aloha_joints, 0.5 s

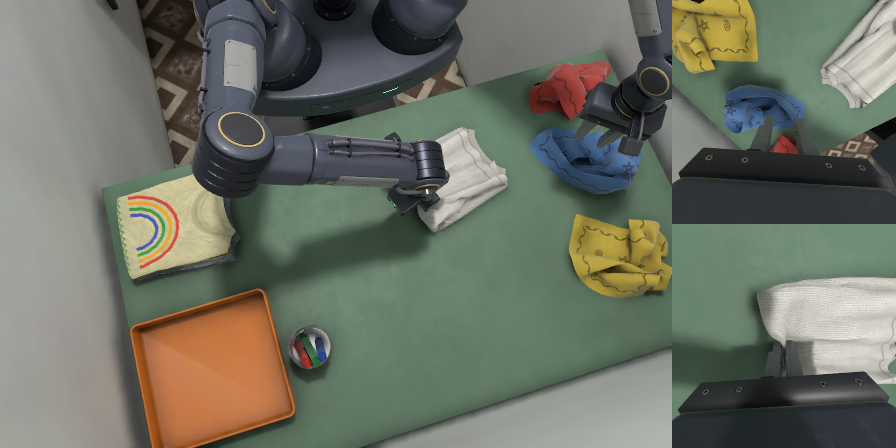R joints 2 67 43 101 -69 56 -120, 408 42 17, -3 11 -99, -33 94 12, 5. L joints -17 23 -41 102 -5 53 -57, 424 351 162, 0 0 -100, -63 -77 0, 30. Torso joints 495. Base. Camera 653 -196 984, -24 7 -97, 29 96 0
[-0.297, 0.396, -0.717, 1.780, -0.088, 0.930, -1.003, 0.28, 0.035, 1.176, 0.746, 1.754, -1.207, 0.980, -2.088, 0.04, 0.495, 0.000, 0.000, 0.000]

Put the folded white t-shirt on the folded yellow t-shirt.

[-0.298, 0.394, -0.718, 1.781, -0.090, 0.931, -1.003, 0.28, 0.010, 1.148, 0.768, 1.752, -1.192, 1.039, -2.072, 0.00, 0.495, 0.000, 0.000, 0.000]
